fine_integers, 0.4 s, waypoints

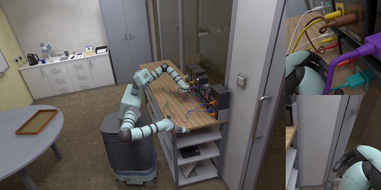R 510 -306 81, 13 52 -84, 97 -25 0, 12, tips 14 22 90, 14 57 91, 5 37 62. L 633 310 49, 53 18 -82, 32 -95 -1, 19, tips 14 -17 90, 14 -61 92, 5 -36 63. Base. Camera 451 -1340 1013, -17 86 -49, 98 11 -13
50958,-30581,8121,-21550,-16662,-6285,1189,1440,2212,9017,1430,5655,9141,537,3669,6235,63310,31048,4888,-28708,-4655,-8883,1888,1356,-1739,9010,1368,-6128,9158,481,-3646,6288,0,0,0

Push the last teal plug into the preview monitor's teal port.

51698,-28521,4769,-19981,-17627,-6400,1175,1399,2151,9023,1414,5689,9143,537,3682,6179,58520,29760,9956,-28744,-4594,-8824,1868,1363,-1746,9008,1357,-6168,9159,493,-3644,6215,0,0,0
